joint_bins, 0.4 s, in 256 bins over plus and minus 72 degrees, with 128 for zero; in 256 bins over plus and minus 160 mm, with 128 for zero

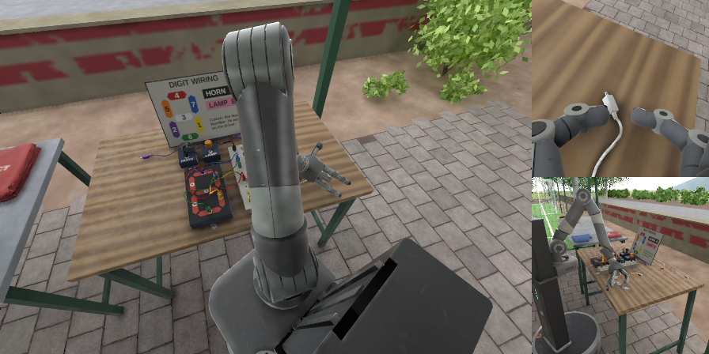R joints 23 29 -24 138 -121 32 -120, 271 -444 845, -12 -70 -71, -99 6 11, 24, tips 0 -25 158, 30 125 157, 0 23 160, -30 124 157. Torso joints 697. Base. Head -40 53. Camera -4 109 1558, 46 -39 -80, -65 -76 0

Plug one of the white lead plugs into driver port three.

128 130 128 129 118 129 137 41 128 128 128 128 128 128 128 128 128 128 128 128 128 128 128 128 128 128
